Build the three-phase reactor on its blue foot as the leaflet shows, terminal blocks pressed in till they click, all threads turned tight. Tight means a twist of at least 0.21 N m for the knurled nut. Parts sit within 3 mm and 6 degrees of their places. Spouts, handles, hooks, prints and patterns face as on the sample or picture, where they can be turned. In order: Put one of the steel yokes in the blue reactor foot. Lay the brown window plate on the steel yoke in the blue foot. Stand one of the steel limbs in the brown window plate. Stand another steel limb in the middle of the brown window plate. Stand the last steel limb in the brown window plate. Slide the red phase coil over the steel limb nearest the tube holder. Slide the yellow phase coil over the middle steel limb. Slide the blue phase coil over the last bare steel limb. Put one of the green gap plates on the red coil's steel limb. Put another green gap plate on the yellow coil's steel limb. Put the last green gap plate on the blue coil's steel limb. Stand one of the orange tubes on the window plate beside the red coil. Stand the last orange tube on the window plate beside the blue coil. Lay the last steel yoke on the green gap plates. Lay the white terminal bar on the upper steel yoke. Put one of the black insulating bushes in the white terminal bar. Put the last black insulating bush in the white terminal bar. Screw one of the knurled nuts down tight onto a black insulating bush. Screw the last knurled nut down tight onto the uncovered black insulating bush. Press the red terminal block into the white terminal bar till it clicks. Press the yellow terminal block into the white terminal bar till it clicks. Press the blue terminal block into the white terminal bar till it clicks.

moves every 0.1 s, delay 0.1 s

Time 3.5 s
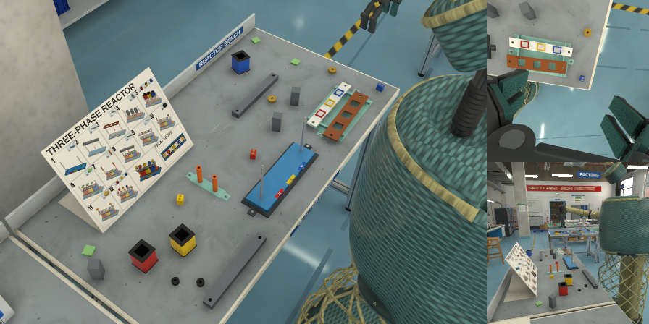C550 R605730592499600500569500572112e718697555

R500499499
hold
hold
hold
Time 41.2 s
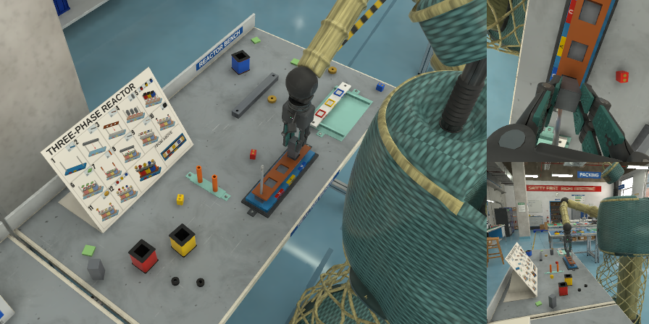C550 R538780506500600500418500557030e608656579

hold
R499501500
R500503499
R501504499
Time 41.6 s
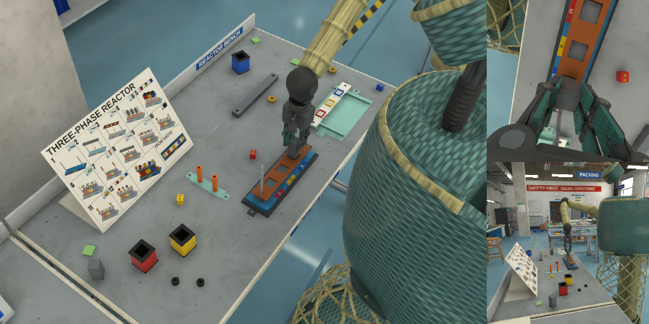C550 R538781507500600500418500557030e607656579

R501504500
R500504500
R500503499
R500501499
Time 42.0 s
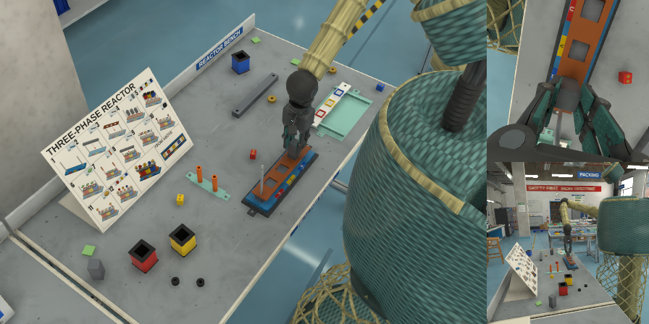C550 R538783507500600500418500557030e606658579

hold
hold
R500501500501501500512
hold
R500501500500500500500
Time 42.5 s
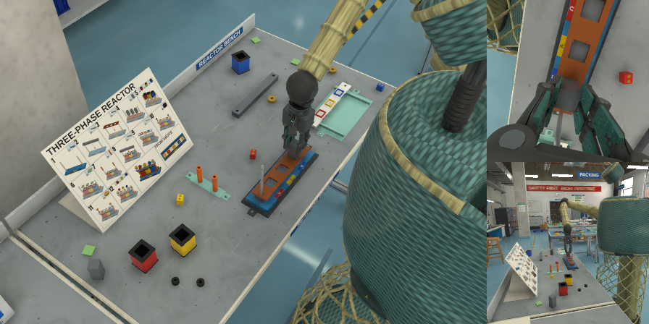C550 R538783507500600500418500558041e606658579

hold
R500493500
R500482500e510490499
R506475507500498500514e525487500
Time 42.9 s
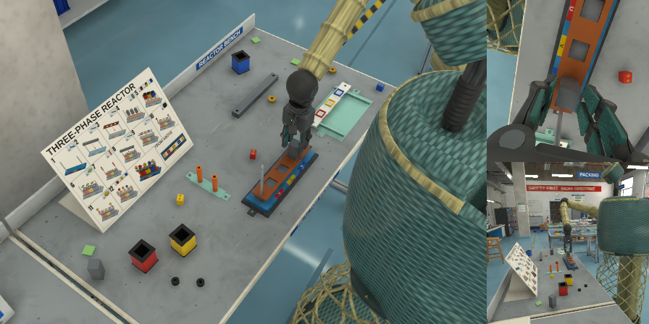C550 R538780507500600500418500557042e608656579

R517476520500495500500e545488503
R527483532500493500500e561495505
R533494539500493500500e567504505
R534502543500493500500e568510503
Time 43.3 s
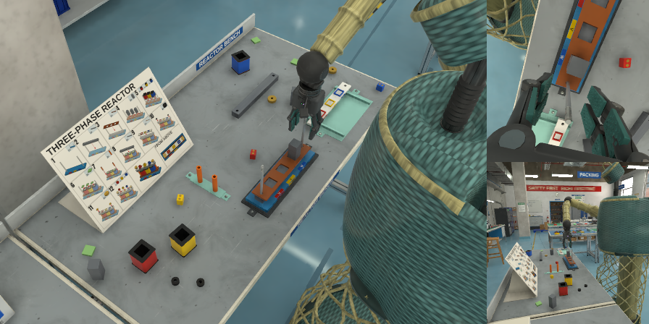C550 R548773519499600500413499550056e632654580

R531504545500492500500e566513500
R525505547501492499500e556514498
R517506551501493499500e545514497
R505506554501493499500e530511498
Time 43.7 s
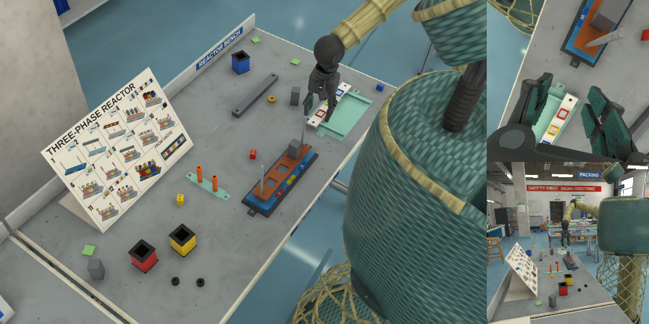C550 R559775540499600499408499540056e657660580

R494506554501492500500e512507499
R484506552501492500500e496504502
R477505550501493499500e483501504
R473506549501493500500e477501505
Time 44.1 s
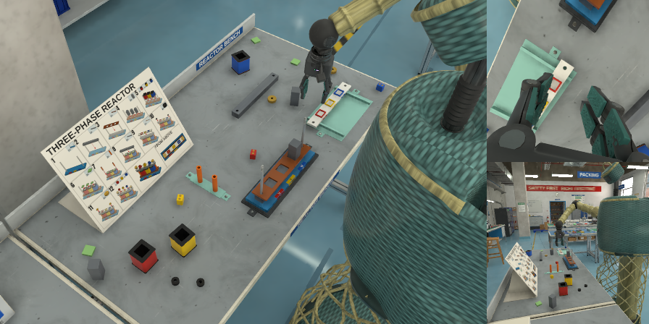C550 R554777562500600499404500529056e658662580

R471508547501492500500e475503506
R477511538501493500500
R485515524501496500500
R493514511501498501500
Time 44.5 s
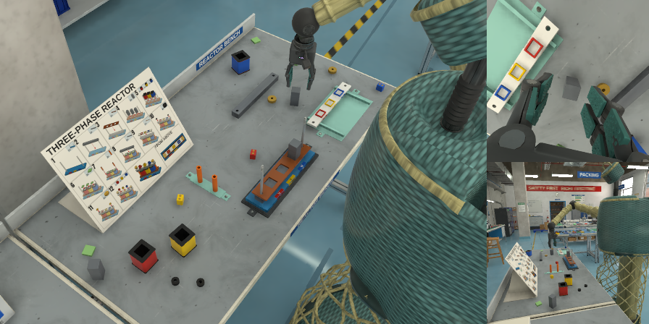C550 R544782579500600499402500520056e649664582

R497506503
hold
hold
hold
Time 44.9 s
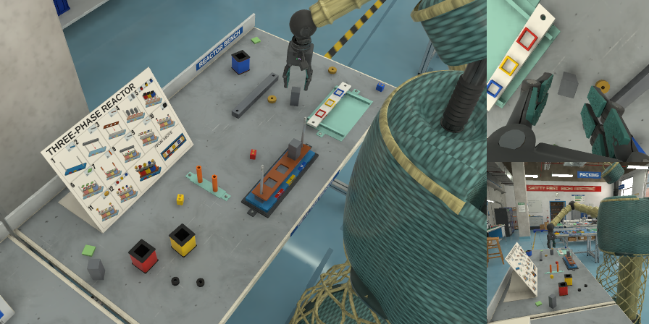C550 R544784580499600500402499519056e648665583

hold
R500507499
R500514499
R499518499
R499518500e493509503
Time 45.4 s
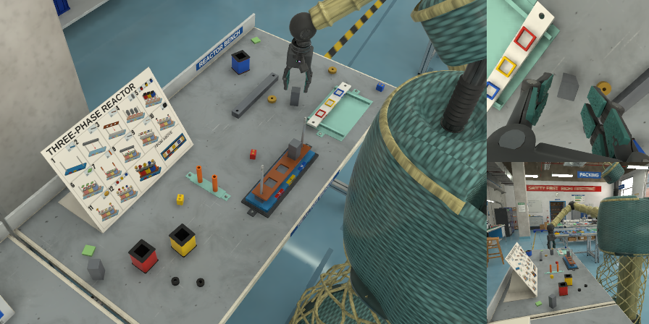C550 R544788579499600500402499519056e645666583

R500515499e495507502
R500510499e496504501
R500505499e498503501
Re501503501
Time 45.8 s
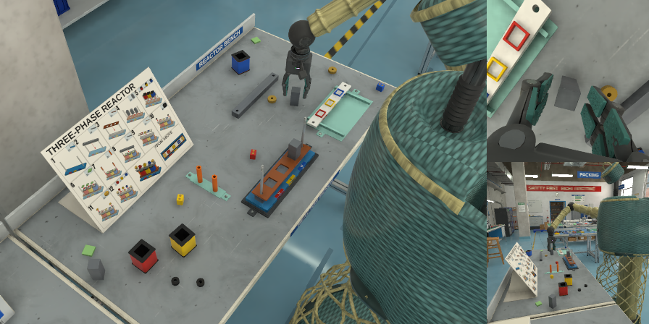C550 R543794579499600500402499519056e643669584

hold
R500500500500500500460
R500499500500499500460
R500499499500499500462
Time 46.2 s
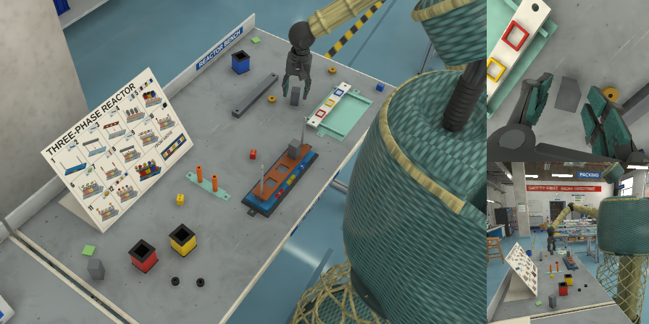C550 R544794579499600500402499519045e644669584

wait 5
R499499499
hold
hold
hold
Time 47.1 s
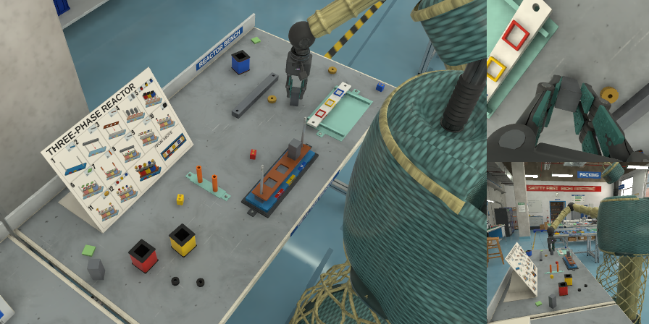C550 R544794579499600500402499519030e644669584

R497490495501501500500
R494481488501502500500
R487479473500504500500
R480481460500506500500e479488498
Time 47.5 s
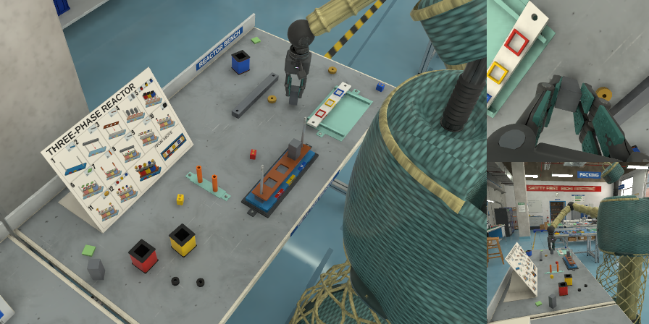C550 R541789574499600500402499522030e642665583

R476485454500507500500e471489498
R477488452499506500500e467489497
R477490452499506500500e464489496
R477490452500507500500e462489495
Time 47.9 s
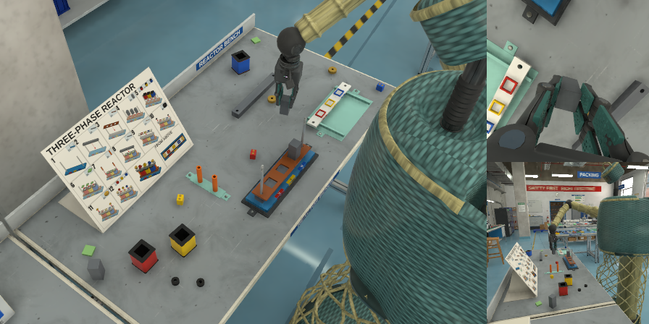C550 R531784553499600500405499531030e628660582

R478490451500507500500e461488493
R478489451499506500500e462489492
R480489451499506500500e462490491
R483489450500506500500e463490490
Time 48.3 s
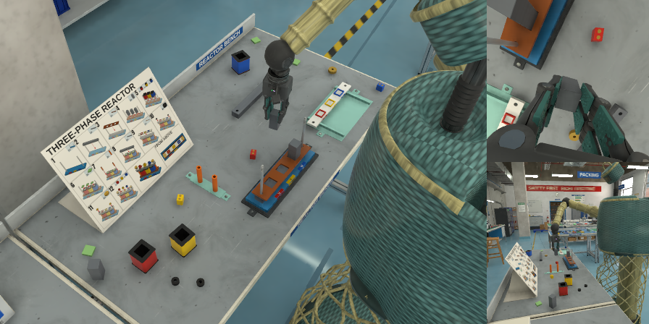C550 R522780532500600500409500541030e610655579

R487489449500507500500e464489488
R492488448499507500500e467489487
R502487449499506501500e476488488
R513489451500506501500e480489488
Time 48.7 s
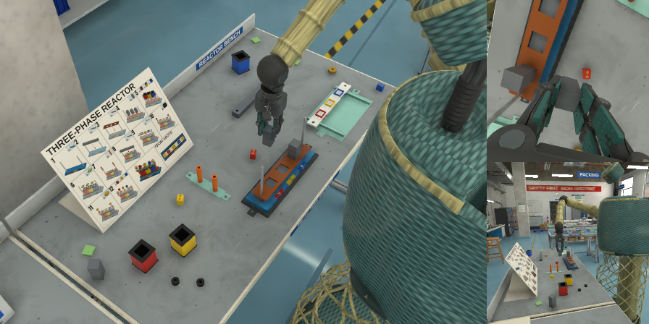C550 R518776510500600500413500549030e596650573

R522494455500506500500e483491490
R525501460499506500500e485495492
R518511474499505500500e486504496
R509517488e488511500
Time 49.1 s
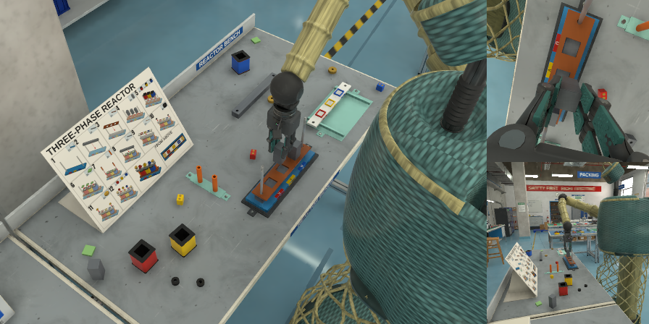C550 R527777493499600500418499557030e588648570

R503512497499501499500
hold
hold
hold
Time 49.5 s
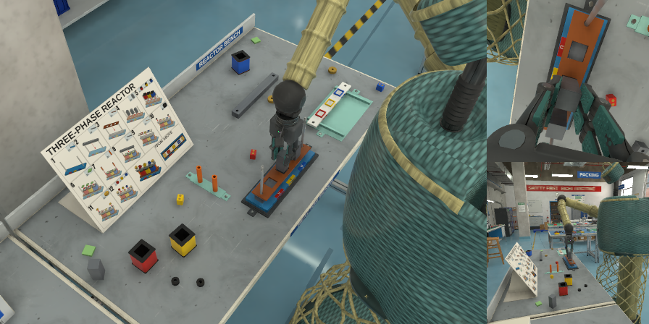C550 R528780493500600499418500558030e587651570

hold
R500501500
R500503500
R500504500
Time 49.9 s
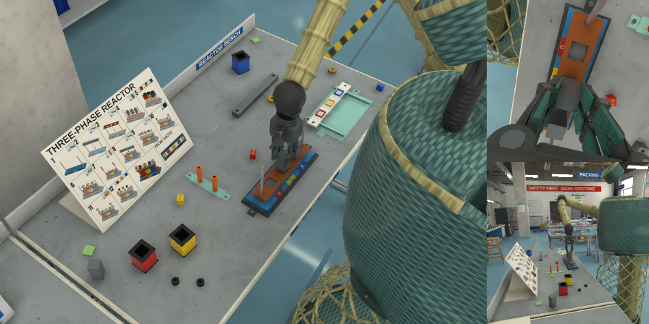C550 R528781493500600499418500557030e586651571

R500504499
R500504499
R500504500
hold
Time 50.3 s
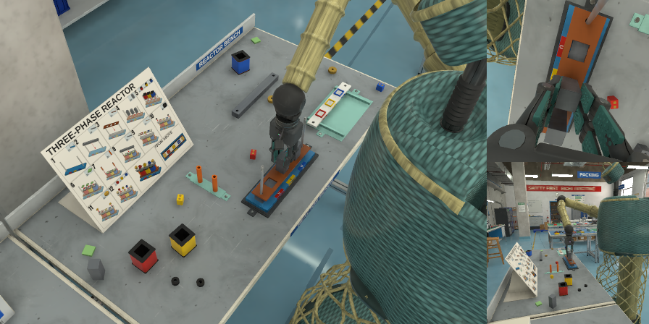C550 R528783493500600499418500557030e585653571

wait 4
R501500500
hold
hold
R500499500
hold
hold
hold
R499500499500500500512
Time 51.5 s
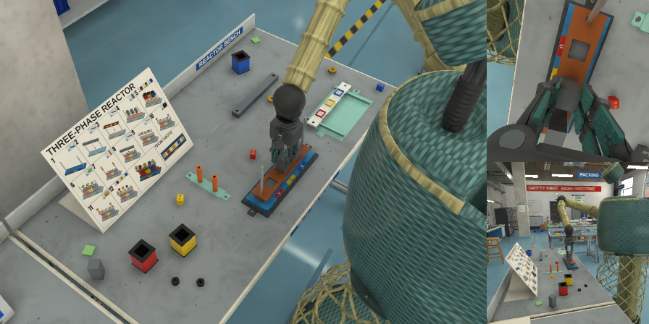C550 R528784493500600499418500557030e585653571

hold
hold
hold
R501495500
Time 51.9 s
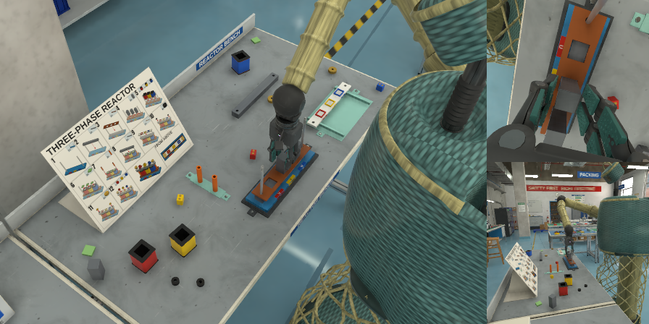C550 R528784493500600499418500557042e585653570

R501485500
R499475501e514483499
R495466502e517480498
R489461506e519478497
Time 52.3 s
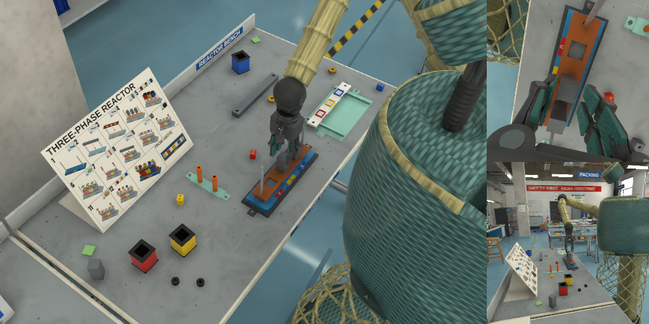C550 R527774493499600499418500557042e590646570

R481458511e519478496
R477459512500500500500e516481496
R481467510e511487497
R487479507
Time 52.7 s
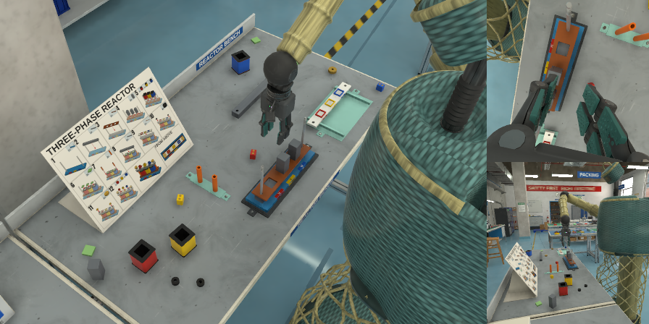C550 R519757498499600499418500557042e597638568

R494491503
hold
R500500500
hold
B499500503
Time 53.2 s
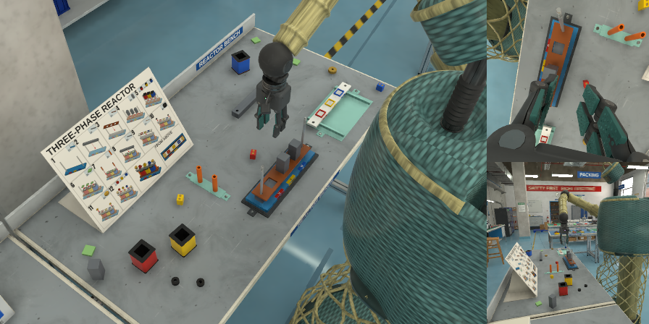C550 R518754499499600499418500557042e598637568

B495500514
B489500532
R499499498 B483499549
B479499562
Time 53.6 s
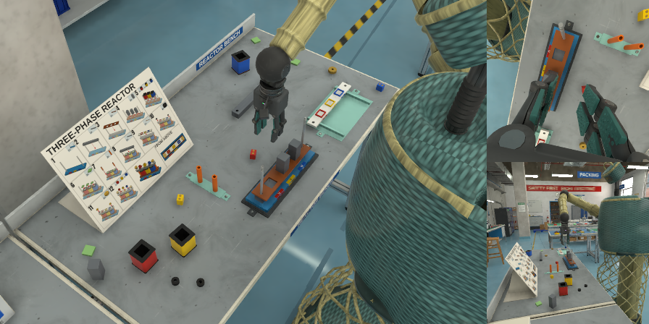C550 R514754489499600499414500551042e588638564

R499500497 B478499566
B479498564
B482499556
B487499540
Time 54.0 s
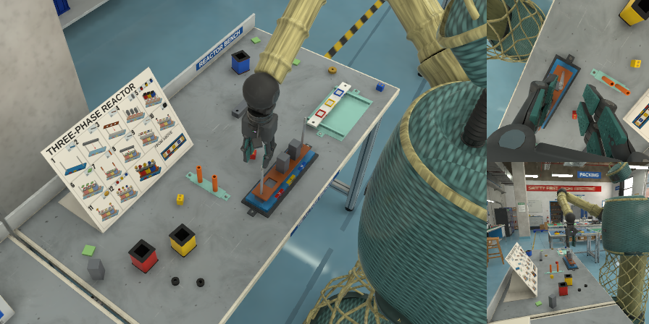C550 R507754465500600499406500535042e566637552

R500500501 B493499521
R500500502
hold
hold
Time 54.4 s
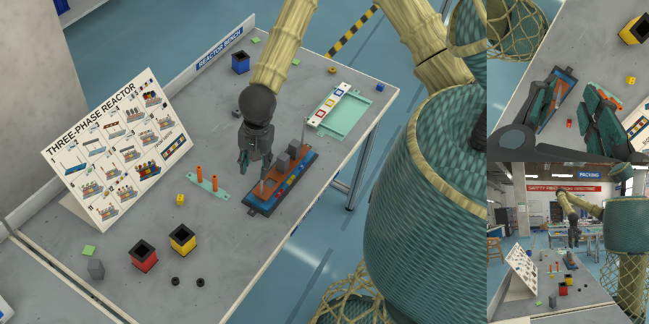C550 R506755460500600499405500531042e562637549

hold
hold
R500500500
hold
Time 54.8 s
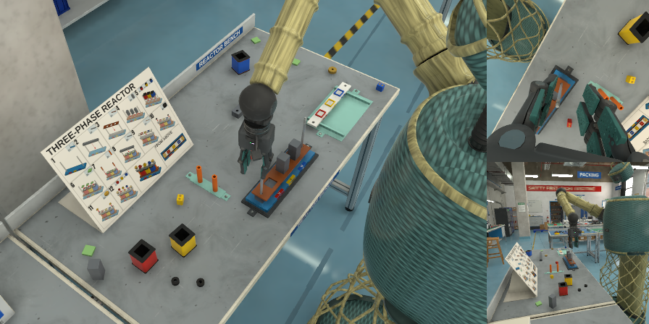C550 R507754460500600499405500531042e563637550

hold
hold
R488503494500499500514 B500500500
R476506488500498500500
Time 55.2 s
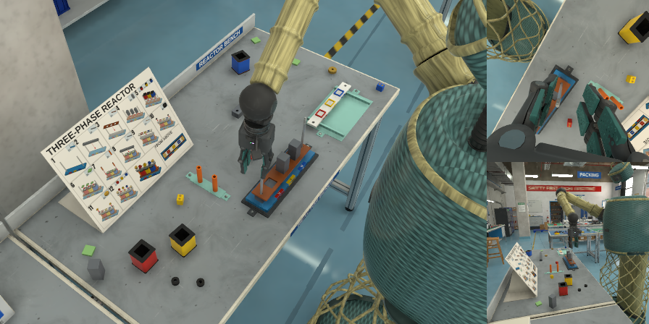C550 R505755460499600499405500531042e561638549

R471508485500497500500e473508484
R470508484500497500500e473510485
R464509482500497500500e468512480
R456511478500496500500e464514476
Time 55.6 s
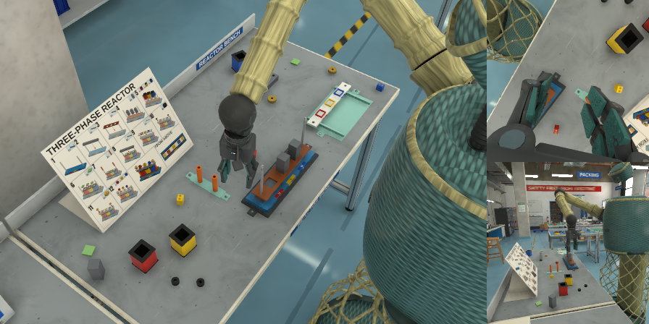C550 R491758453500600499404500526056e548642541

R452513476500495501500e463517473
R451513476500495501500e465518473
R453512476500496501500e466519472
R453512476500496501500e467520471
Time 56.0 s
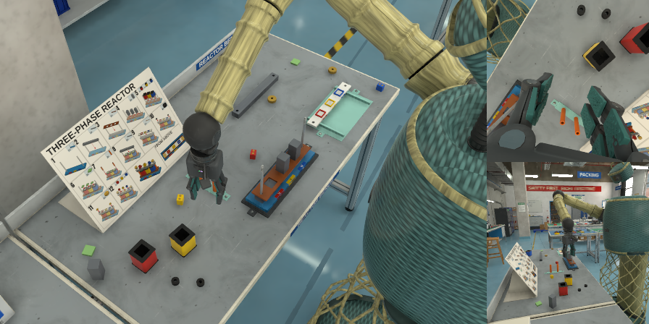C550 R470764443501600499402501520056e532650529

R452513476500495501500e469521470
R451513476500495501500e471521469
R452512476500496501500e472523468
R452512477500496501500e473524467
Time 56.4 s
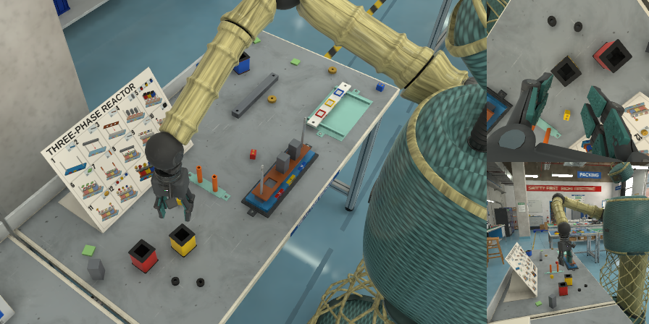C550 R449769432501600499401501513056e519659515

R452513477500495501500e475526467
R452512476500495502500e476527465
R452512476500496502500e477527462
R452512476500496501500e478529459
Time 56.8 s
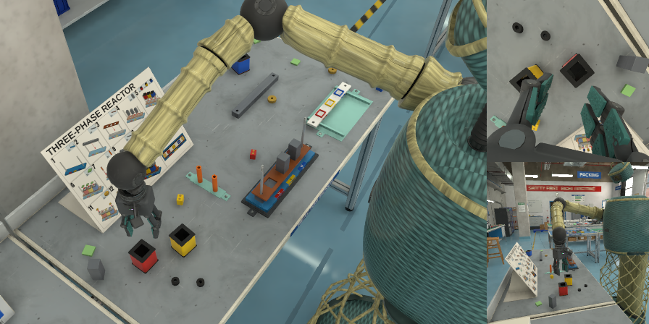C550 R429775422501600499400501506056e508672500

R452512476500496501500e480530457
R453513477500496502500e482530455
R457511479501496502500e486527455
R463509482501496501500e490526458
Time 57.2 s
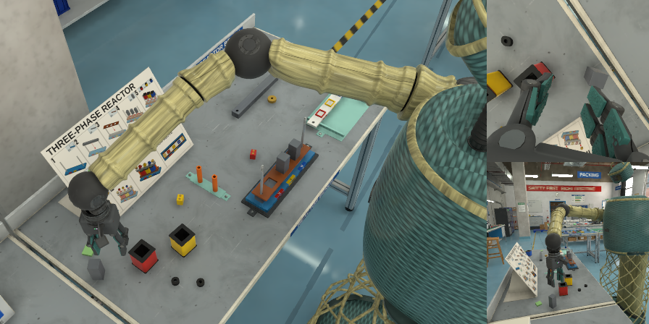C550 R409780412501600499400501500056e501685480

R472510486500497501500e493524467
R482512491500498502500
R490507496
hold
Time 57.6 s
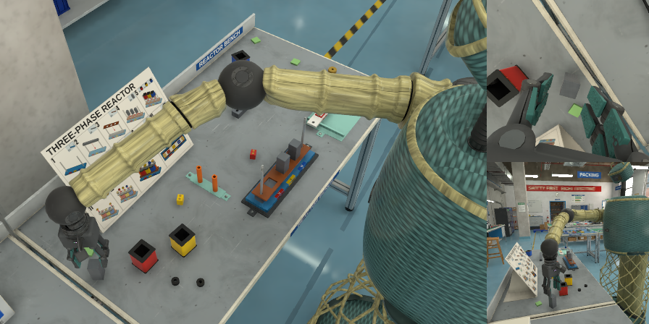C550 R400784407501600499400501497056e498693469

R500499501
hold
hold
hold
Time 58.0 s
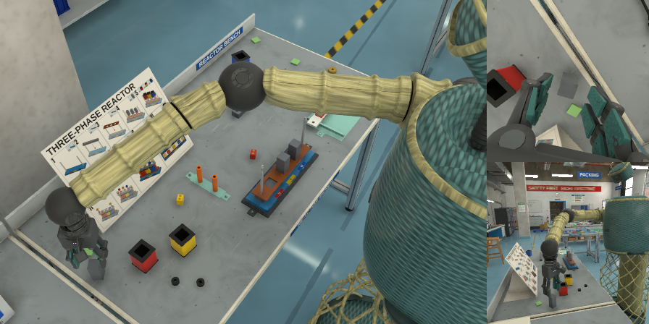C550 R400784408500600499400500497056e498693469

R500506500
R500513500
R500519500
R500519500
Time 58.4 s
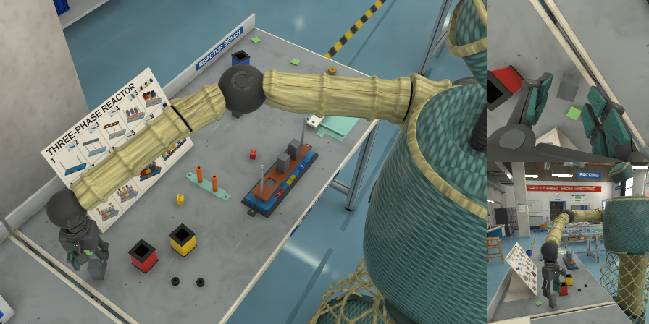C550 R400789408500600499400500497056e498696468

R500515500
R500510500500501500500
R501506500
hold
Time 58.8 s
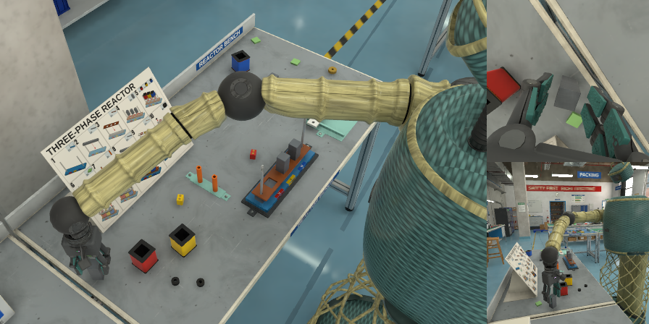C550 R400794408500600499400500498056e498699467

R500500500
R500499500500500500460
R500500500500500500460
R500500500500500500460
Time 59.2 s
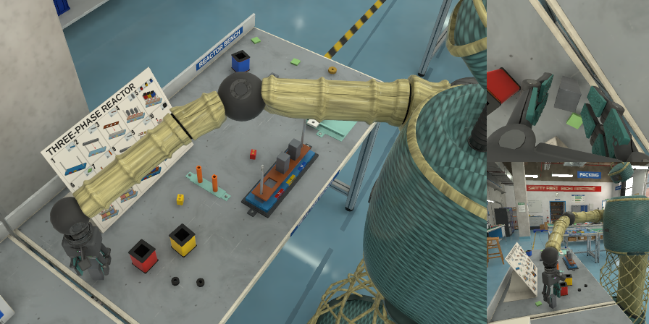C550 R400794408500600499400500498042e498699467

R500500500500500500473
hold
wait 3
R501488501e500495505
R504476503500501500500
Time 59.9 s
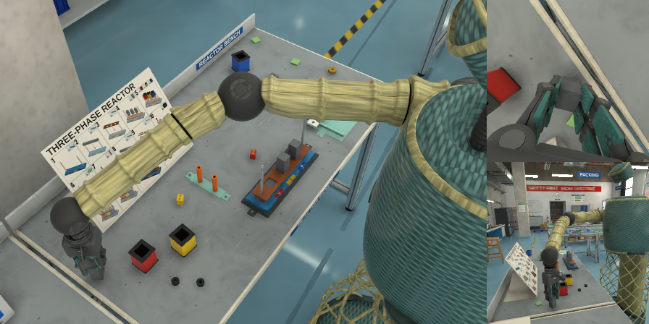C550 R400794408500600499400500498030e498698468

R513467514500503500500
R523464525500505500500
R530468533500506500500e513463551
R533475536500506499500
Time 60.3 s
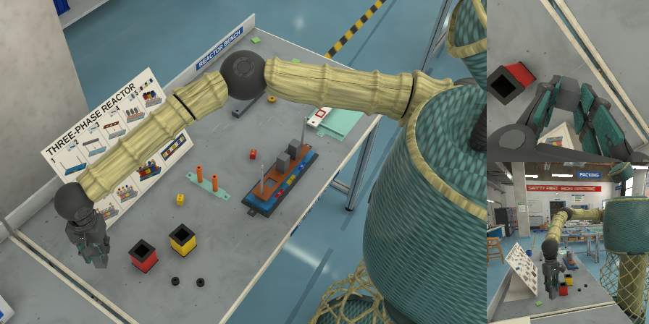C550 R407781415499600500400499503030e502683484

R535480537499505499500
R536482538499505499500e520473548
R537485539500506499500e522477546
R536486539500506499500e524479544
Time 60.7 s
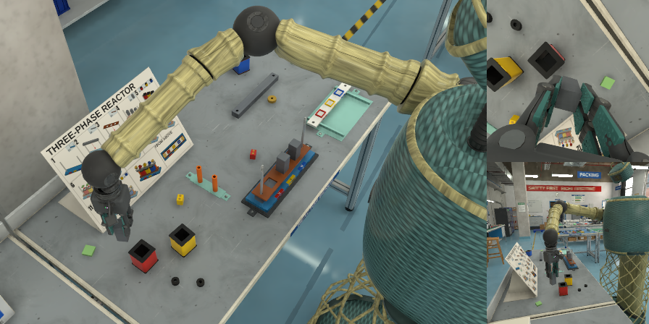C550 R422773431499600499401499511030e511671505

R536487539500505499500
R536486538500505499500
R537486538500506500500e530479539
R537486538500506499500e532482539
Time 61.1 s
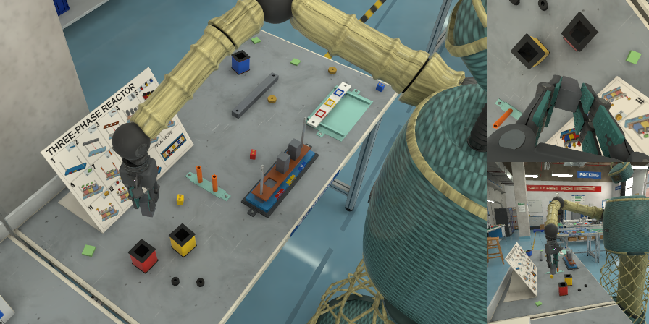C550 R437768447499600499402499519030e523661523

R537487538500505499500e532484536
R537486537500505499500e535482535
R540486535500506499500e537483534
R540485534500506500500e538483531
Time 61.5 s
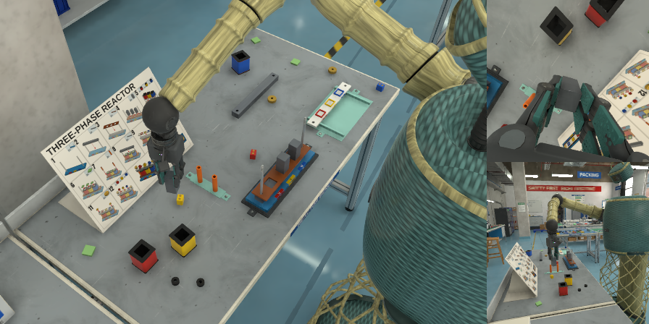C550 R453763463500600499404500527030e538654538

R541486533500505500500e540484530
R542485531500505499500e541486529
R544485528500506499500e543487528
R546484525500506499500e544487525
